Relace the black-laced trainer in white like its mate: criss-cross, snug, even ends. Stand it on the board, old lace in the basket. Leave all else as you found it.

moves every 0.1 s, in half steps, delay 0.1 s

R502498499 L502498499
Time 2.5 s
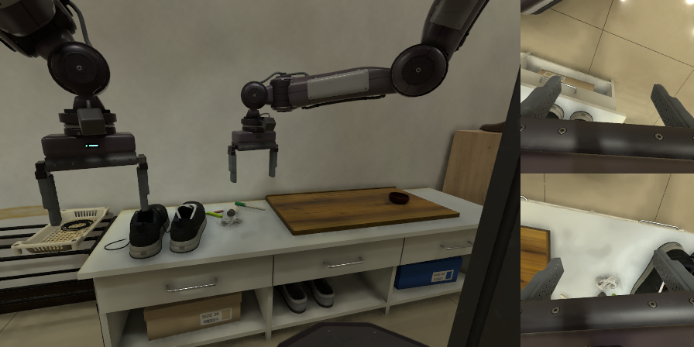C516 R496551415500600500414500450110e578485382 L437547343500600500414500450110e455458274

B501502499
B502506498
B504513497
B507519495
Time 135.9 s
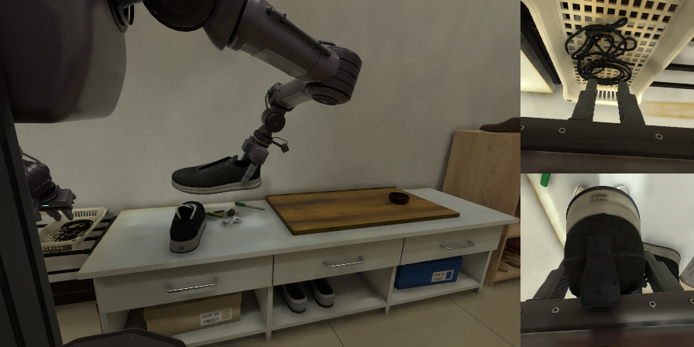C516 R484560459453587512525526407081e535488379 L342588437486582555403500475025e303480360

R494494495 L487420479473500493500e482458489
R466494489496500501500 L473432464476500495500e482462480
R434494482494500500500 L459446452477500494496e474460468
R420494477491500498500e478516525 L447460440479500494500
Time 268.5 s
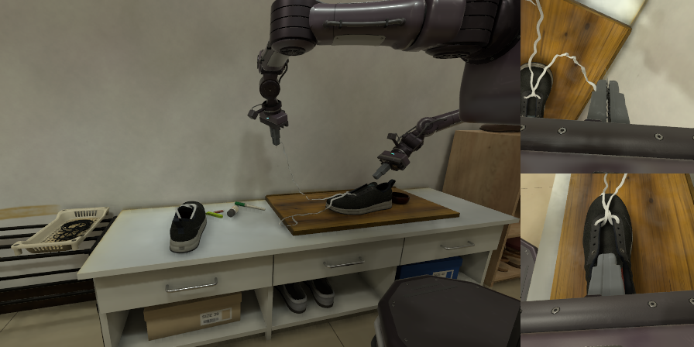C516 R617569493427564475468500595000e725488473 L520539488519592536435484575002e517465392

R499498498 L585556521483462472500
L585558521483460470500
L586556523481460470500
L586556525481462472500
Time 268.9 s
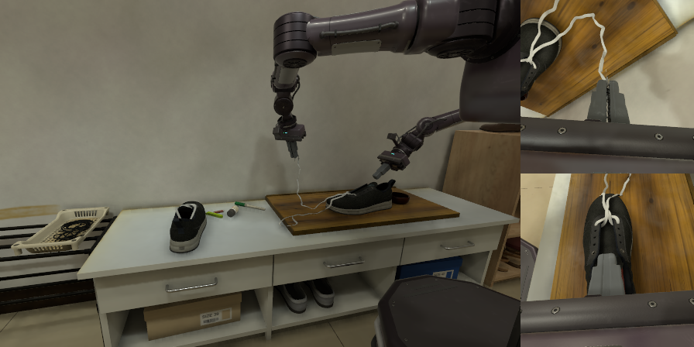C516 R617569493428564475468500595000e724488473 L539553493530591530415511552002e519471401

L586554523483462472500
L587546518483462472500
L589538511483460470500
L590526503480458468500
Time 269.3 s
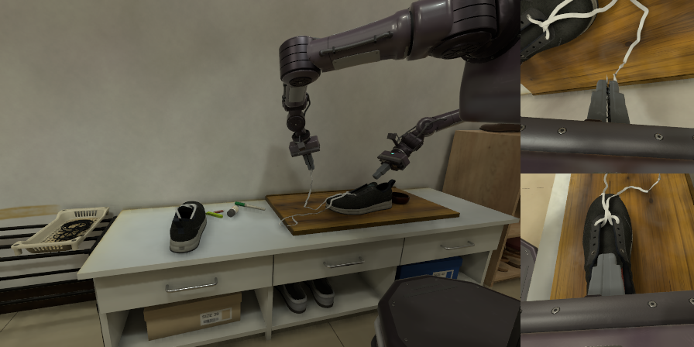C516 R617569493428564475468500595000e724487473 L558564498541587527409536523002e524480408

L592514494480454466500
L593504489482452466500
L590502486482456466500
L573508485486466473500
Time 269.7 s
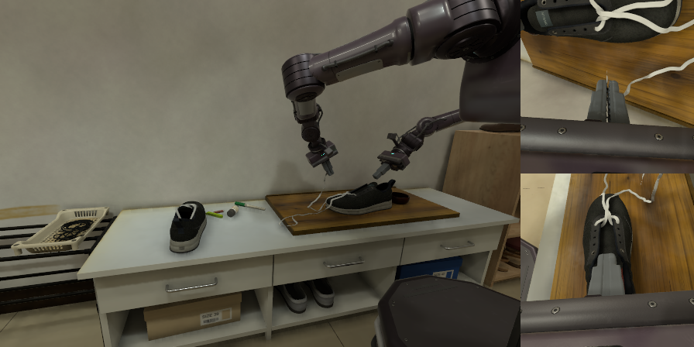C516 R617569493427564475468500595000e724487473 L578567497552579531420558485002e525488405

L552518487491478484500
L534528488
L524532489499498498500
L510520493
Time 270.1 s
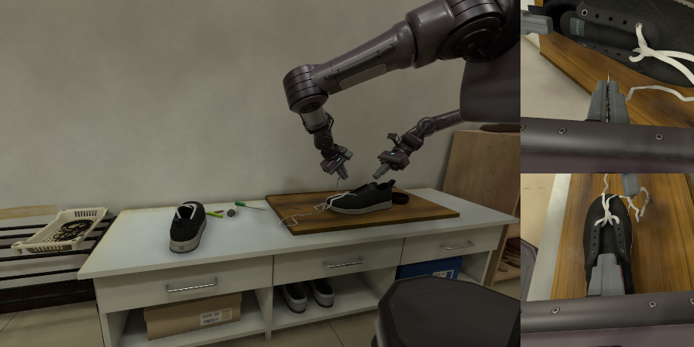C516 R617569493427564475468500595000e724487473 L589573494556575534430565471002e527494404

L503506497
hold
hold
hold
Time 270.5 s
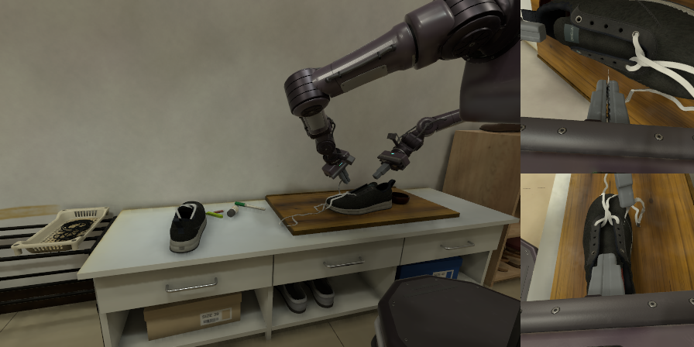C516 R617569493427564475468500595000e724487473 L590574494556575534430565471002e527494404

hold
L500498500
hold
hold
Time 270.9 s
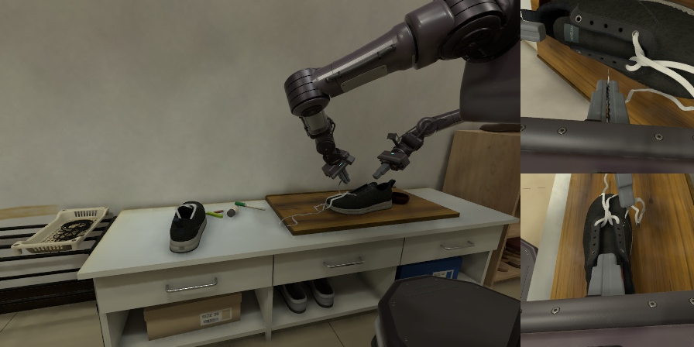C516 R617569493427564475468500595000e724488473 L590574494556575534430565471002e527494404

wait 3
L495504491
L494508485
L497506488
hold
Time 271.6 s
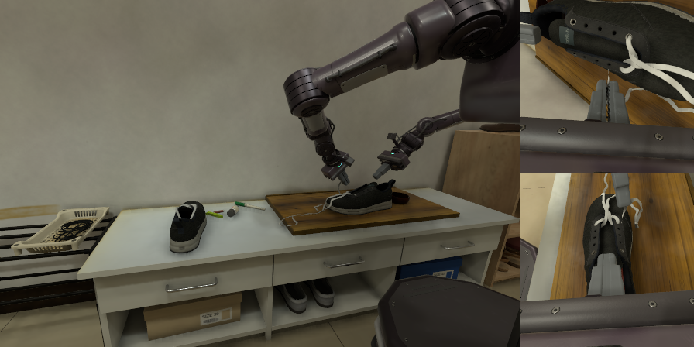C516 R617569493427564475468500595000e724487473 L589576492556575534430565471002e526494403

L503502497
L508504498
L512506497
L512506497e503498510
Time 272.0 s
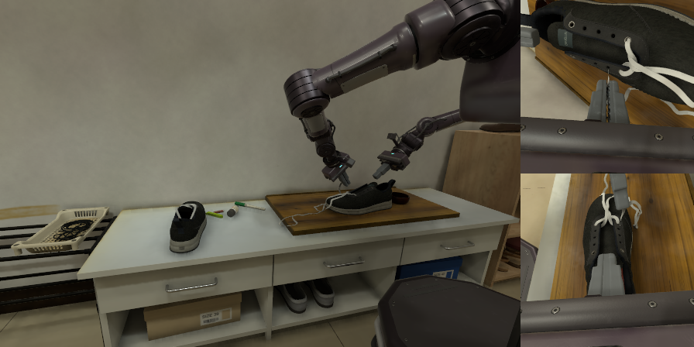C516 R617569493427564475468500595000e724487473 L590577492556575534430565471002e527495403

L508504498e502498508
hold
hold
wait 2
R493510496506500479500
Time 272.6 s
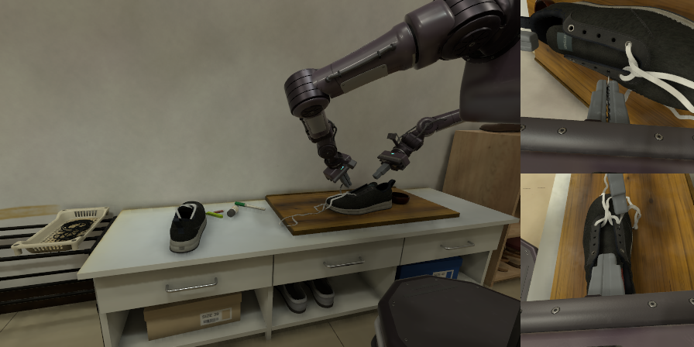C516 R617569493427564475468500595000e724488473 L591578492556575534430565471002e527495403

R485520492515500458500
R483520492517498451500
R488522493516500454500
R493526498512500469500
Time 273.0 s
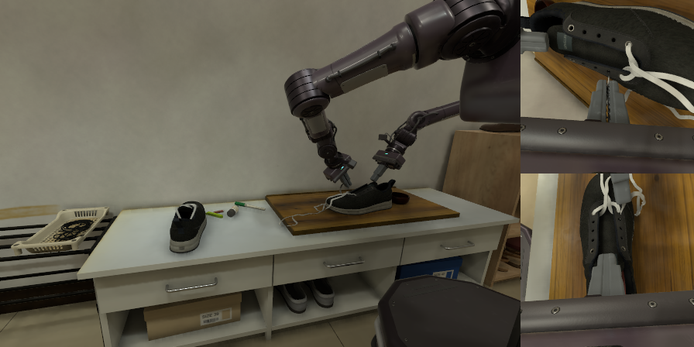C516 R614573492449584482468501595000e710482478 L591578492556575534430565471002e527495403

R502534499506500486500
R508540500503500495500
R508540500 L502498499498502501500
R509540502 L504502501488510501500
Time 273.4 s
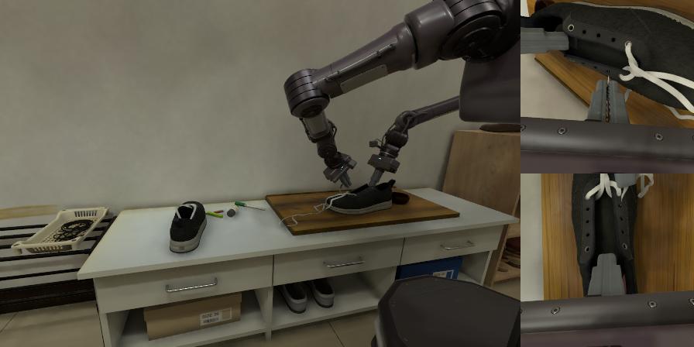C516 R614581492459590486468500595000e705485478 L591578492556575534430565471002e527494404

R509540502 L507504504476518503500
R506526500 L506502507472522504500
L506500505474522505500
L505500503474520503500
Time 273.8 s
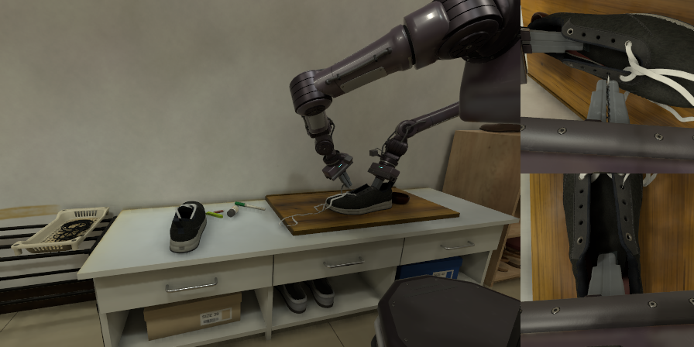C516 R615588492459590486468500595000e704487477 L592578493558580513425559470002e535492419

L502502501473518502500
L502504501471512494500
L504504499471504488500
L505504494476500488500e592496565
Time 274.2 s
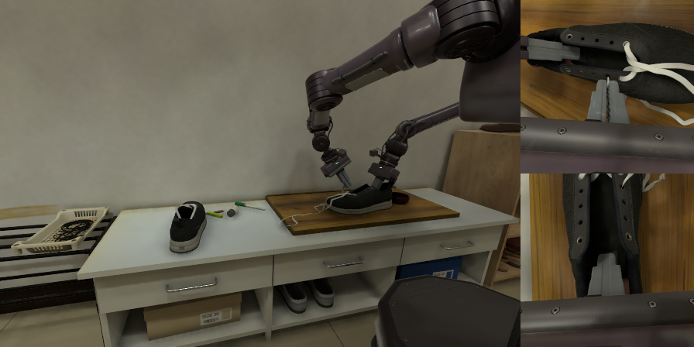C516 R615588492459590486468500595000e704487477 L592579493561579489423555467002e551490435

L503506495481498491500e593496554
L499504498483498492500
L499496504485498492500
L503494503485498490500
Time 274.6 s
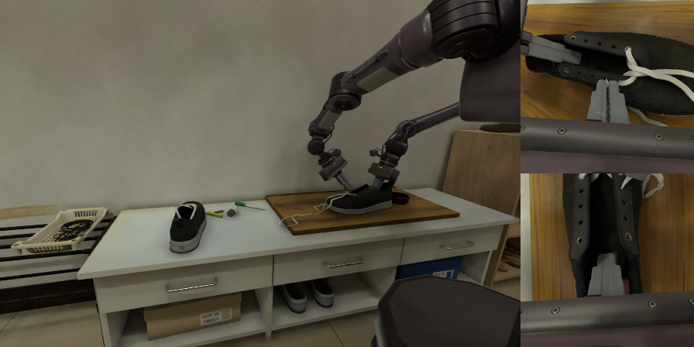C516 R615588493459590486468500595000e704487477 L593581494566571478428555458002e569490444

L504500493487498491500
L506504486497494497500
L508506485504492501500
L508502485506492500500
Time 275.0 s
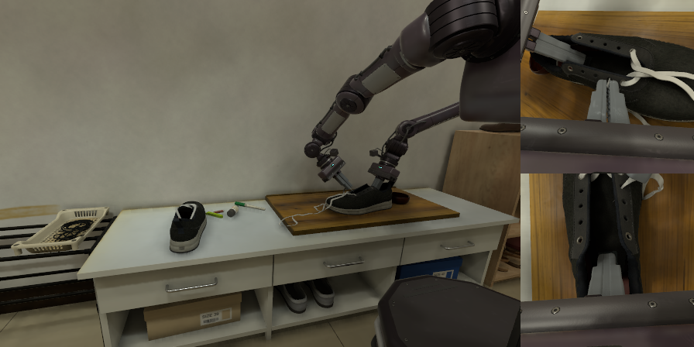C516 R615588493459590486468500595000e704487477 L594581493570567477431555453002e570492444

R499488498 L508498485504496501500e481504493
R495470497
R493458498
R493456496
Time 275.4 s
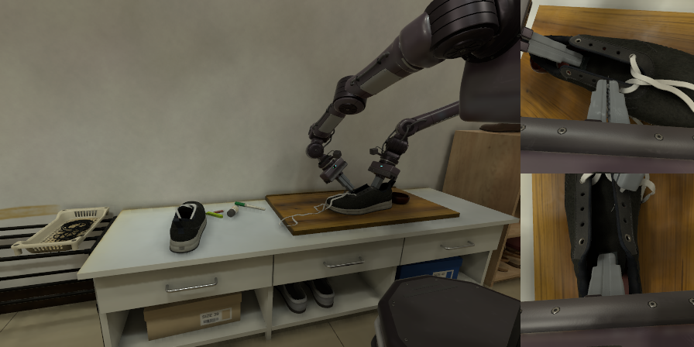C516 R615584492458590486468500595000e705485478 L595582492570568480432556452002e567492443

R495458497
R495458497
R495468497
hold
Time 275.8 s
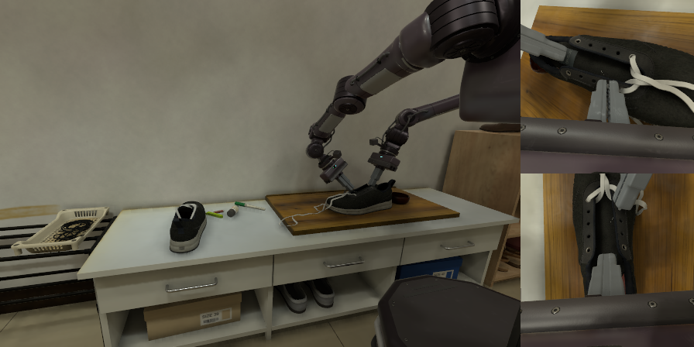C516 R613575492458590486468500595000e707481479 L595582492570568480432556452002e567492443

hold
hold
hold
hold
L504496493
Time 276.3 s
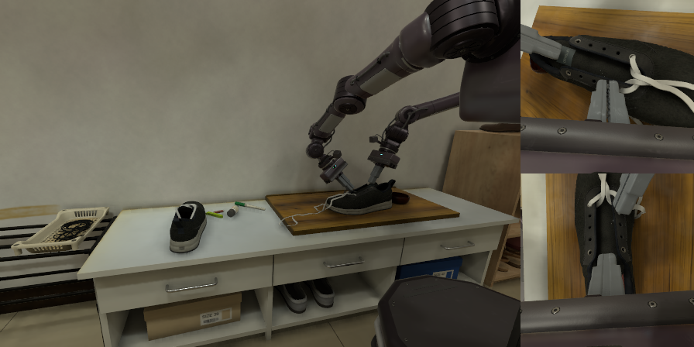C516 R613574492459590486468500595000e706481479 L595582492570568480432556452002e567492443

hold
L504496493
hold
hold
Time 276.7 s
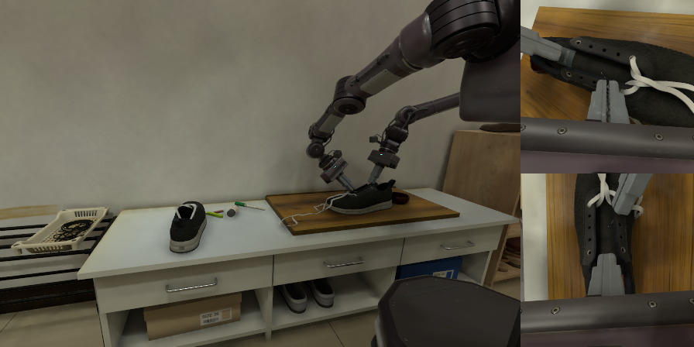C516 R613574492459590486468500595000e706481479 L595581491570568480432556452002e566492443

hold
R495496497494500514500 L501496496500500500510
R490492495489500528500
R490490495489500534500
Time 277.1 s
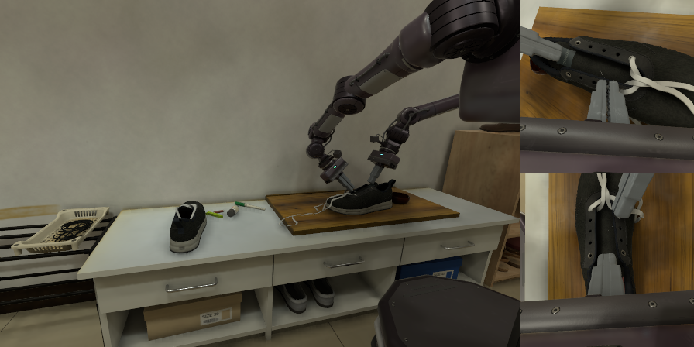C516 R612574491450585482468501595000e710483478 L595581491570568480432556452002e566492443

R490490495490500536500
R491490496487500535500 L503498495
R491490498489500532540 L498500494
R495494497494500521500 L492492494
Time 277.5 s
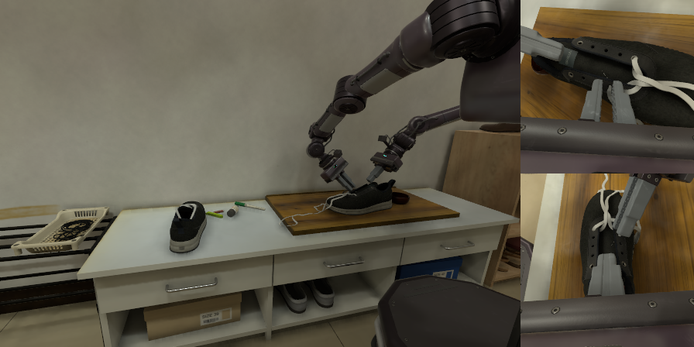C516 R610572491430567476467500595000e718489474 L595581492571568480432556452012e567492443

L488488495e480490495
L496492493504498505500e458498483
L502492491509500510500e445510470
R499498498 L502490491512502513500e441516461
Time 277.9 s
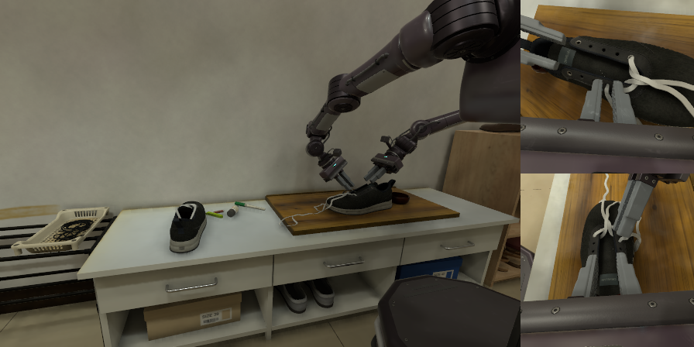C516 R609572491428564475468500595036e719490473 L594580491568571482430555454012e557492439

L500492494513502517500e443512456
L502494493517500522500e442512450
L508494491522500525500
R501506498 L512494490525500528500
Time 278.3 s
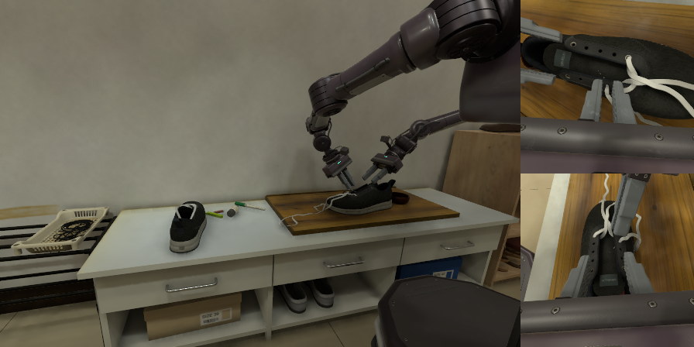C516 R609572491428564475468500595040e718490473 L594579490555583492422548461012e543495427

R501514498 L514494490525500530500
R501520498 L514494490525500530500
R500518500 L514494490523500529500
R500510500 L508496493516500518500
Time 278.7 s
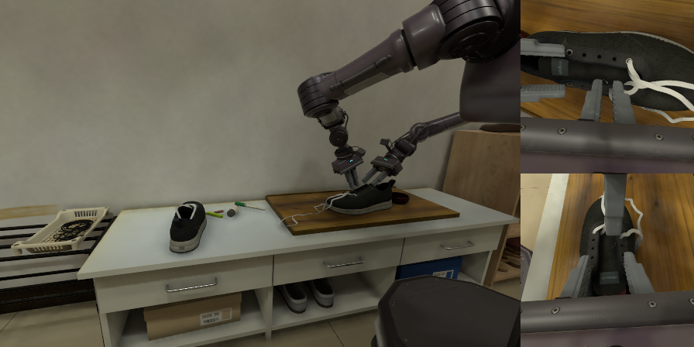C516 R609575490428564475467500595040e717492473 L597577488535593509412536469012e537495420

R500506500
hold
hold
hold
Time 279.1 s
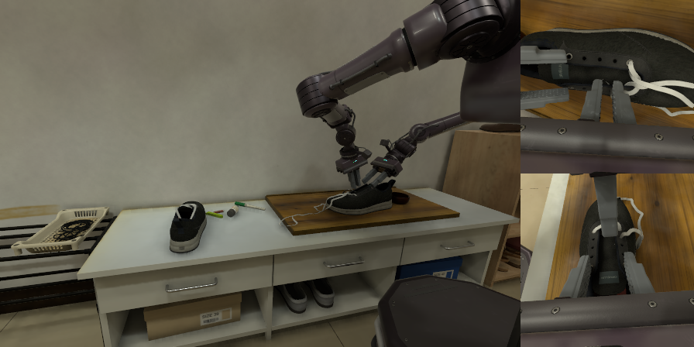C516 R609575490427564474467501594040e717492473 L597577488533594511411534470012e536495419

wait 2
L499500502
hold
L498500501
hold
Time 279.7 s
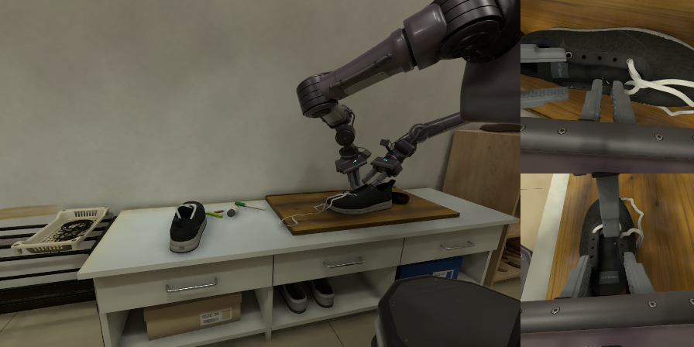C516 R609575490428564474467501594040e717492473 L597578488533594511411535470012e536495419

hold
L513506496494502500500
L525514493491502498500
L522516496493502498500
L510514497
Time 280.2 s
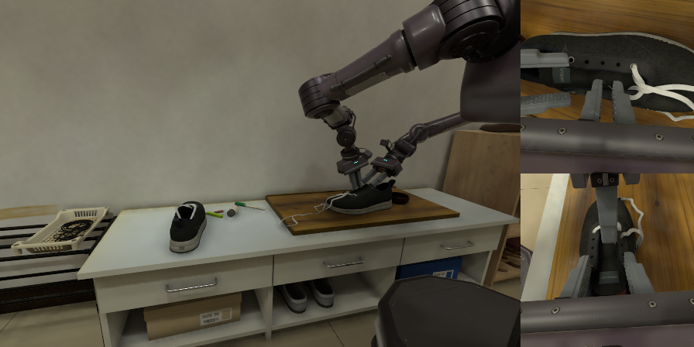C516 R609575490427564474467501594040e717492473 L600580487533594507411534469012e540497422

L506514500
L504514501
L502508499
hold
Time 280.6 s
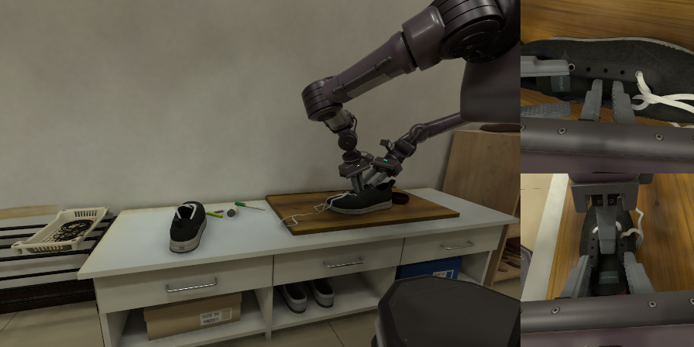C516 R609575490428564474467501594040e717492473 L601583488534594506411534469012e541498423

L501500498500500500488
hold
hold
hold
hold
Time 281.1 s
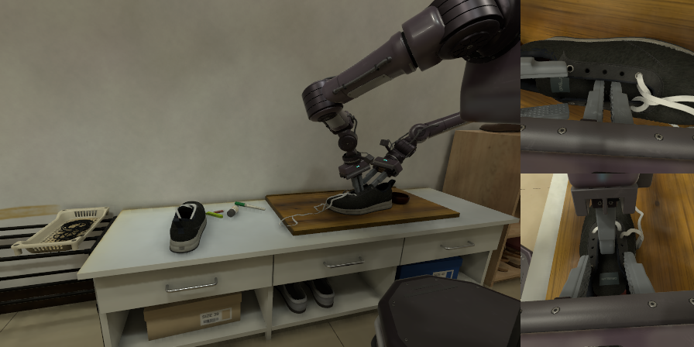C516 R609575490428564474467501594040e717492473 L601583488534594506411534469000e541498422

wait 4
L500498500500500500513
hold
hold
hold
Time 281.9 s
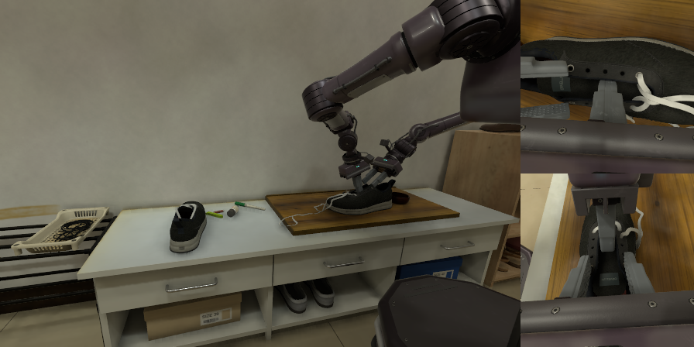C516 R609575490428564474467501594040e717492473 L601583488534594506411534469003e541498423

hold
hold
L498494499
L493482498
L491474496
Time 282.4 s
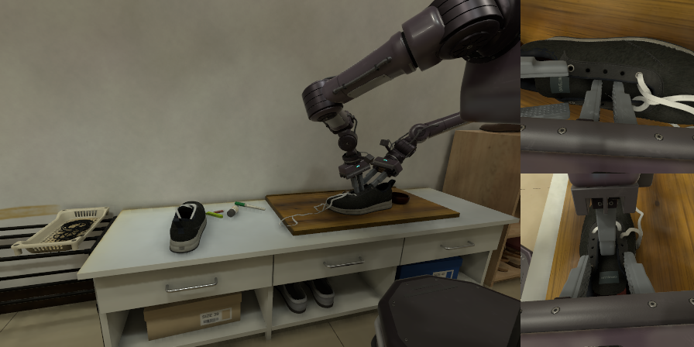C516 R609575490428564474467501594040e717492473 L601582488534594506411534469013e540497422

L489472497
L493478498
L496488499
hold
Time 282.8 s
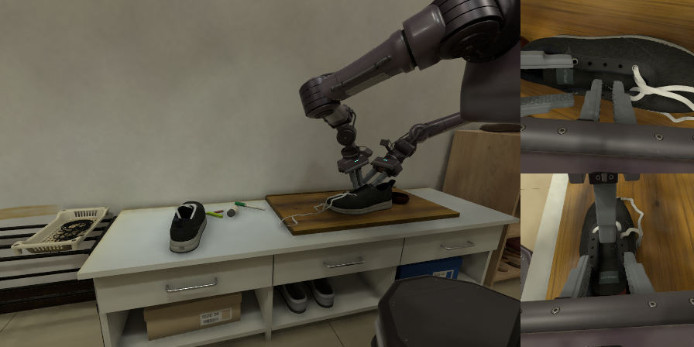C516 R609575490428564474467501594040e717492473 L599577487534594506411534469013e538496421

hold
hold
L502512499493504496508
L502522501484506494500
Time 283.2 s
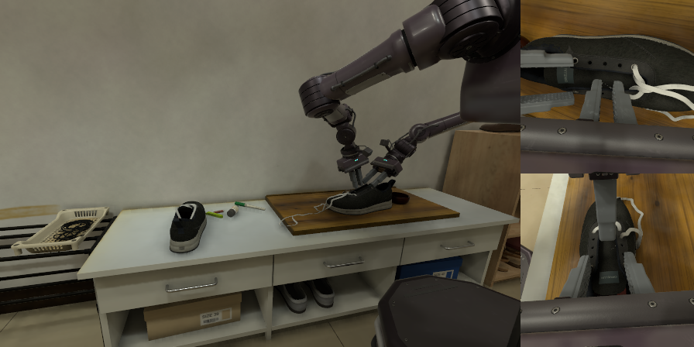C516 R609575490428564474467501594040e717492473 L599578487535594504411534469013e539496423

L504520501489504497500
L508516500
L508518498
L506516498500500500500
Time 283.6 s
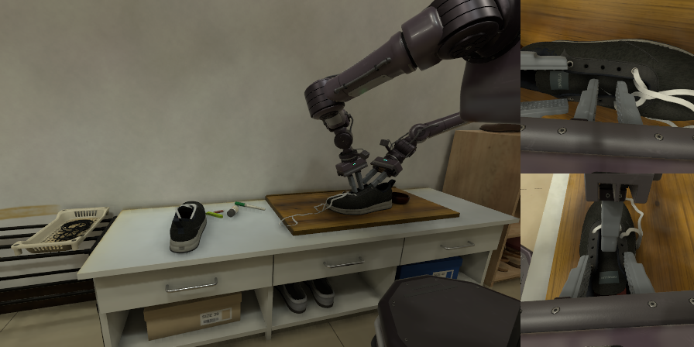C516 R609575490428564474467501594040e717492473 L600582488536593498411534469021e543497426

L504510499
hold
hold
L499498498500500500479
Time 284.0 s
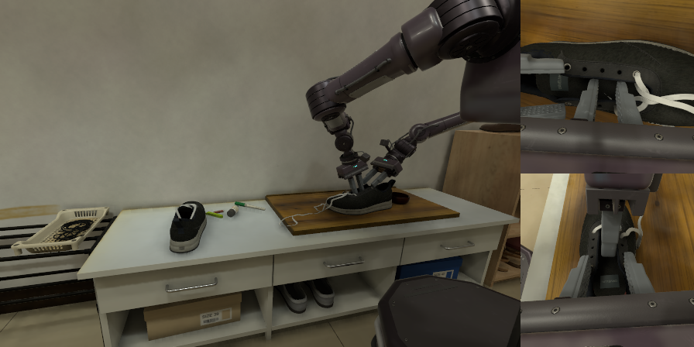C516 R609575490428564474467501594040e717492473 L601584488536593498411534469021e544498426

hold
hold
hold
hold
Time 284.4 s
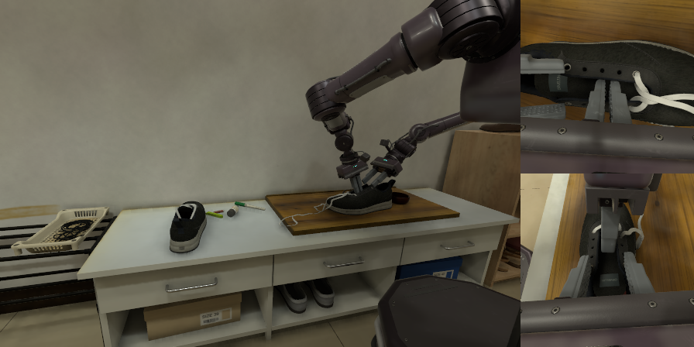C516 R609575490428564474467501594040e717492473 L601584487536593498411534469001e544498426

hold
hold
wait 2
L496494495488504495500e515486523
L493488492477510492500
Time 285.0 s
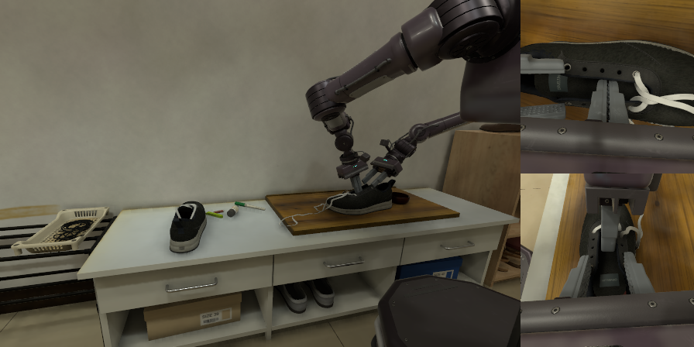C516 R609575490428564474467501594040e717492473 L600583487538592494411534469001e545496427

L493484492474512491500e542470552
L495486485475510493500e541468548
L495484483484512496500e528474531
L492486479495518504500e511476516
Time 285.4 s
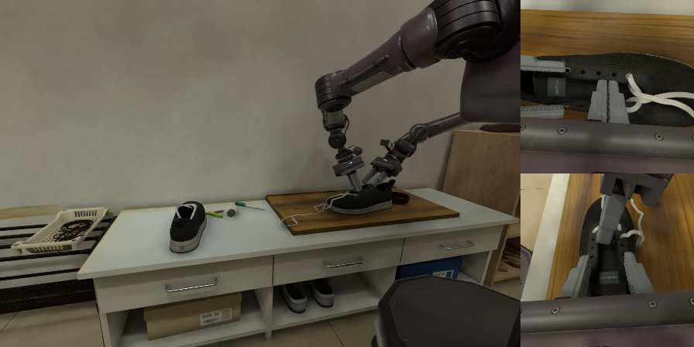C516 R609575490427564474467501594040e717492473 L599580484541588475410534471001e552490436

L487486477508530512500e493462510
L482486474516542518500e483446507
L479486473518548520500e486438508
L478486473519548522500e490446507
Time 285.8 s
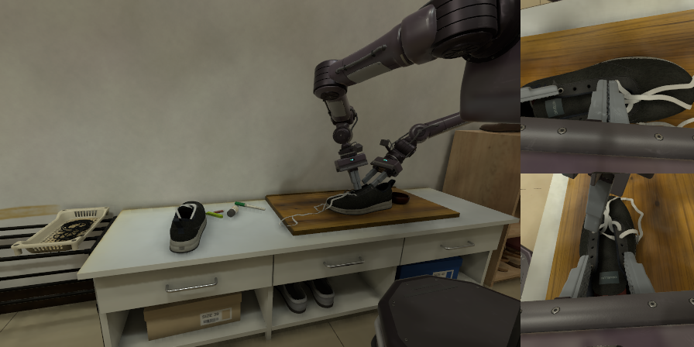C516 R609575490427564474467501594040e717492473 L595577479523594475403524502001e548479438

L475484478521548521500
L475484480521548521500
L471484479516546527500e502458506
L468482484515544531500e515450516
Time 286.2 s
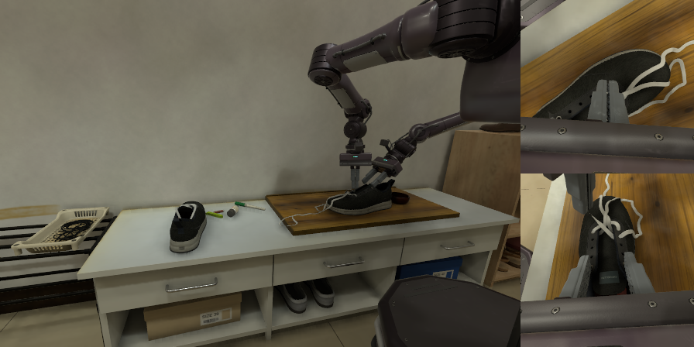C516 R609575490428564474467501594040e717492473 L589574475498599486408504539001e546470438

L465482487516542533500e514456513
L463482486516542533500
L463480488516542533500
L464480492516542533500
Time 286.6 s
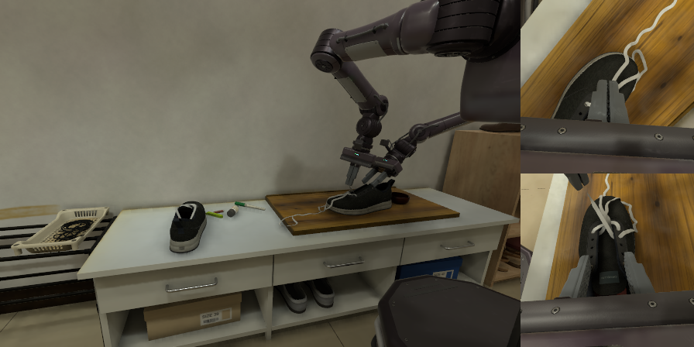C516 R609575490427564474467501594040e717492473 L581570472471596504428476565001e549462440

L464478492514542533500
L466478491514542533500
L466478491516542533500e522482512
L466478491516542533500e525486514
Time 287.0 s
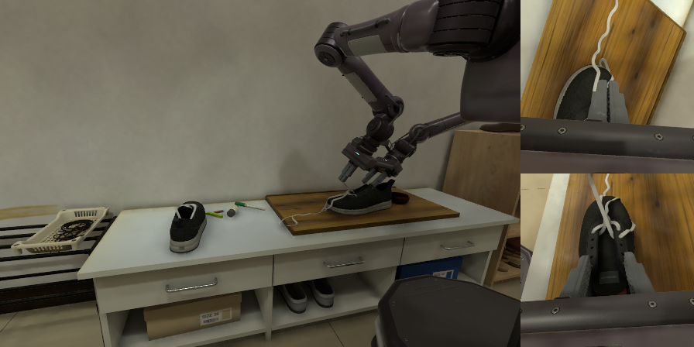C516 R609575490427564474467501594040e717492473 L574565471453584527461453579001e553458442

L462474490515536529500e517490509
L456468486512530526500e516472506
L439460478507518517500e497450490
L425452472503506510500e465442466
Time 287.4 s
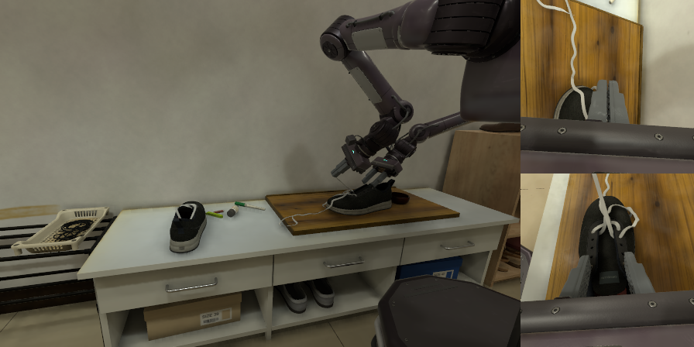C516 R609575490427564474467501594040e717492473 L563558468447572545490441580001e555451442

L420450469500502506500
L420450469500502506500e415462423
L422450469500500506500e395486397
L424452468500500506500e389504370
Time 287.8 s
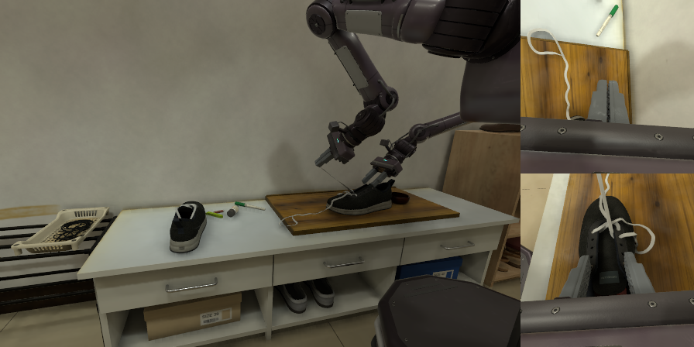C516 R609575490427564474467501594040e717492473 L546547461445569546493441580001e536442425

L430456475500502506500e403514355
L437462477500502506500e422528348
L444464479e439550341
L448466480501500504500e460564341
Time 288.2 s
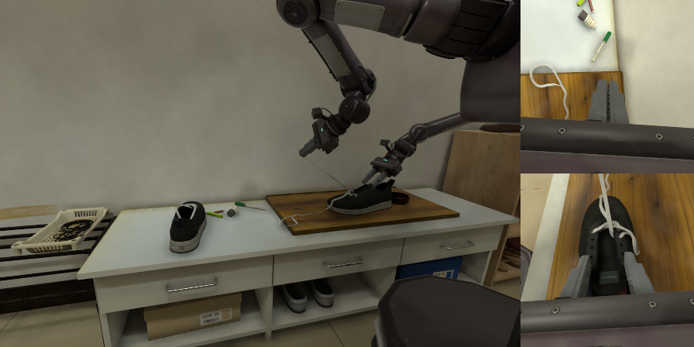C516 R609575490428564474467501594040e717492473 L532539456443567547497441581001e518449391

L451470481502500506500e483584342
L455470480e505600346
L448468478499502504500e528602354
L444462479500504506500e546588372
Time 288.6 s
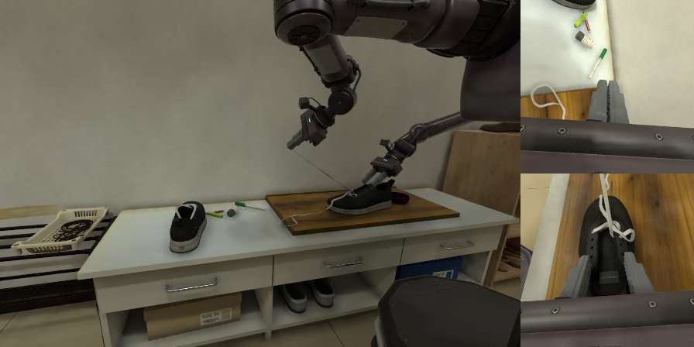C516 R609575490428564474467501594040e717492473 L521532452442566548499440580001e518470357

L438458474500502506500e546548401
L438460472500500506500e539526426
L443462477e532522447
L455468480e525518464
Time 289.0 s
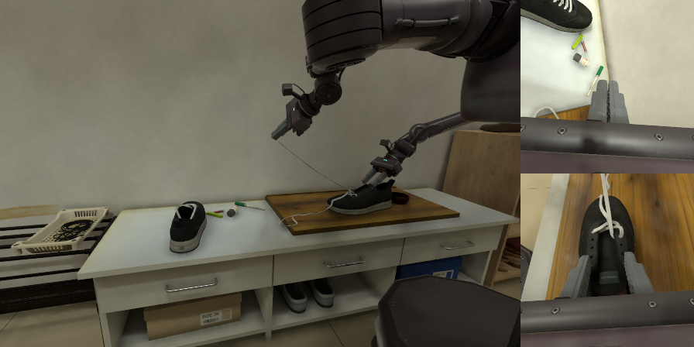C516 R609575490428564474467501594040e716492473 L507523447440564548501440580001e528479339

L471478486e515512479
L488488493501500502500e506504492
L497496497e499498498
hold
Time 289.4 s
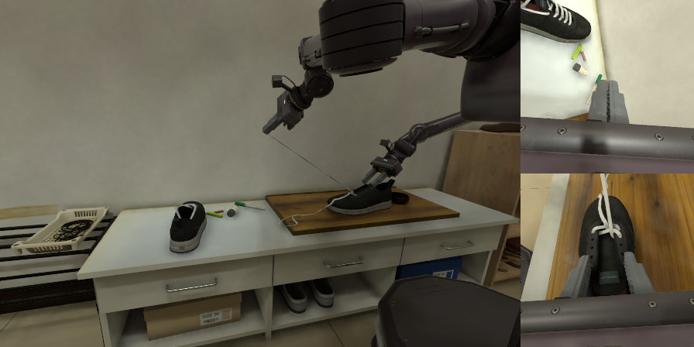C516 R609575490428564474467501594040e717492473 L503521445440563549502440580001e530480336

hold
hold
L499522523488522501500
L497546547474542503500
L497558553470550505500
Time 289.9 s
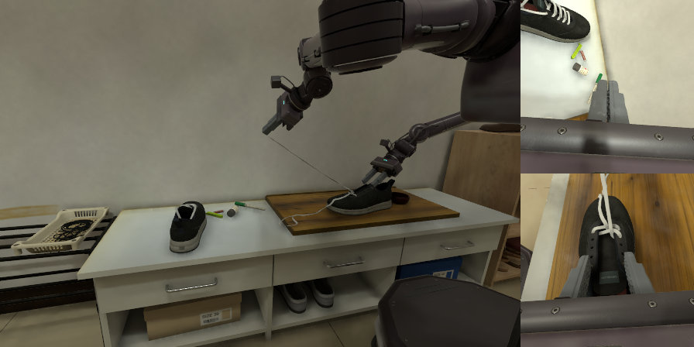C516 R609575490428564474467500594040e717492473 L502524448445566551511446583001e528477338

L499558552472552504500e470474546
L498556551472552504500
L498554549472550504500
L498556549472550504500
